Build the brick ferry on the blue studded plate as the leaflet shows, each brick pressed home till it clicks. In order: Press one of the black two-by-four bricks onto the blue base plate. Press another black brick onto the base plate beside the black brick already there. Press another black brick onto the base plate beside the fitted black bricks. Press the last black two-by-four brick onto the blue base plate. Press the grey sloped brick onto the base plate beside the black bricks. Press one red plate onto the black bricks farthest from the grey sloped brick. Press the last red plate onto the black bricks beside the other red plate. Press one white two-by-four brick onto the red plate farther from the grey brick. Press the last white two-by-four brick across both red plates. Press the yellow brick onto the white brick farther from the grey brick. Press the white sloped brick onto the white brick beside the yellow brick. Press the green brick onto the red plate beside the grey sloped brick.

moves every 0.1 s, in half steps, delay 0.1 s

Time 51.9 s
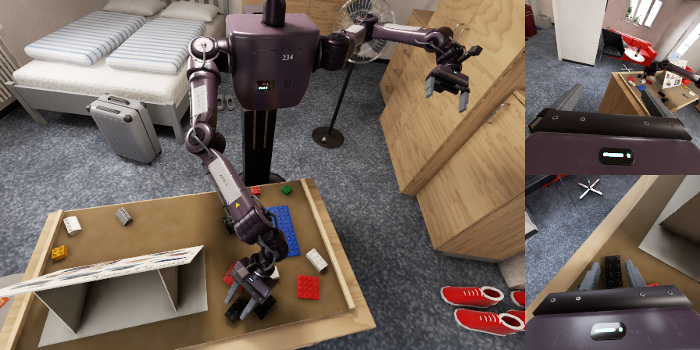C550 R487685283456573448423500564046e461623381 L651607418466529410407477528110e610593532

R497518503
R499508502
hold
hold
hold
R497496503500500500460
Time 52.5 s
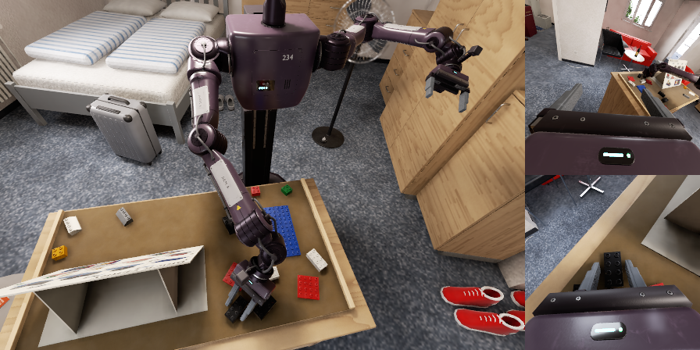C550 R487691283457573447422500563046e463624381 L651607418466529410407477528110e610593532

R497498503500500500460
R497498503500500500460
hold
hold
R497498503500500500463
hold
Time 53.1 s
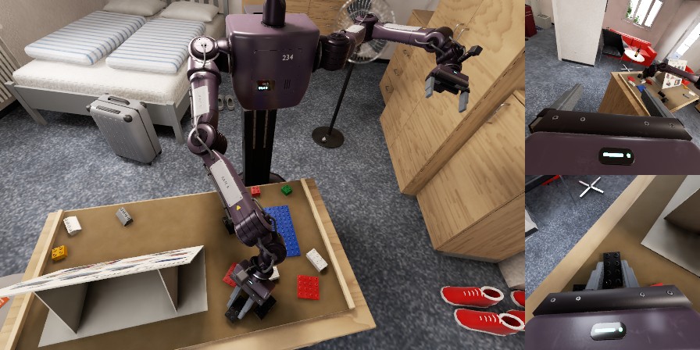C550 R487690283457573447422500563030e462624381 L651607418466529410407477528110e610593532

hold
R499486502
R499464502
R506454513500496500500
R523460533499486498500
R538472557500476500500
